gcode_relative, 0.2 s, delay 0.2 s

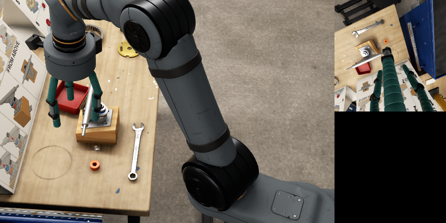R 509 -282 202, 4 6 -100, -33 94 4, 81. Camera 317 417 1076, -1 -63 -77, -100 -4 5

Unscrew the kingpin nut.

G91 G1 X-15.8 Y-33.9 Z-17.0 A-1.0 B1.0 C4.4 S30.4
